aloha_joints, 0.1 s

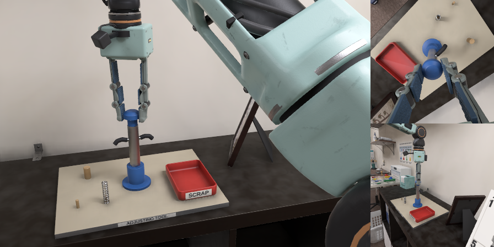R joints -31 50 -38 64 -151 -75 -159, 639 126 196, 0 0 -100, 41 91 0, 36. Torso joints 320. Camera -97 190 466, 90 -22 -38, -25 -97 -1
[-0.537, 0.870, -0.656, 1.112, -2.637, -1.306, -2.780, 0.26, 0.320]

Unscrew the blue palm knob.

[-0.537, 0.870, -0.659, 1.117, -2.630, -1.303, -2.763, 0.35, 0.320]
